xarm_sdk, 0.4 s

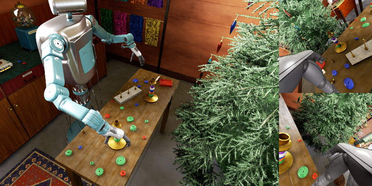R 522 -563 209, 0 0 -100, 98 18 0, 96, tips 15 -12 123, 21 106 124, 4 106 125. L 437 283 209, 0 0 -100, -94 33 0, 96, tips 15 12 123, 21 -106 124, 4 -106 125. Base. Camera 704 -1074 1010, -12 76 -64, 98 21 6
right.set_servo_cartesian([521.7, -562.8, 209.4, -180.0, -0.2, 100.5])
right.set_gripper_position(850)
right.move_thumb(15.0, -12.0, 123.1)
right.move_index(21.2, 105.6, 124.3)
right.move_middle(4.0, 106.3, 125.3)
left.set_servo_cartesian([437.1, 283.2, 209.5, -180.0, 0.0, -109.4])
left.set_gripper_position(850)
left.move_thumb(15.2, 12.0, 123.1)
left.move_index(21.2, -105.7, 124.2)
left.move_middle(4.1, -106.2, 125.3)
base.move(0.0, 0.0, 0.0)

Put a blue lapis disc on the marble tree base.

right.set_servo_cartesian([522.0, -562.7, 169.4, -180.0, -0.2, 100.5])
left.set_servo_cartesian([437.4, 283.2, 168.7, -179.9, 0.0, -109.4])
